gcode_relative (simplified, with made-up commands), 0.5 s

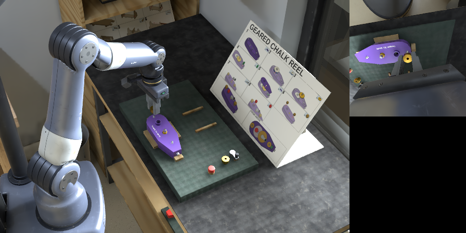R 381 269 106, 0 0 -100, -42 91 0, 22. Base. Camera 206 -934 1273, 14 69 -71, 98 -20 0

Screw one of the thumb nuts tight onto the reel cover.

G91 G1 X0.2 Y-0.8 Z-10.2 A0.0 B0.0 C0.0 S14.2
